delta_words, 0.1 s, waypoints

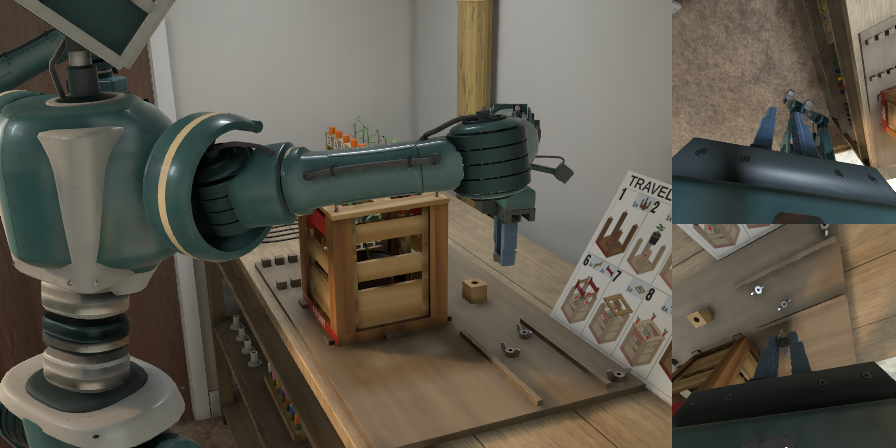R 246 447 1091, 0 100 0, 17 0 -99, 16. L -470 310 1442, 0 100 -1, 94 0 -34, 22. Base. Camera 638, -1 33 94, 100 4 0

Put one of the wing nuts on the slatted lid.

R left 30 up 50 away 50 ccw 11 close 16 L right 1 B500500500
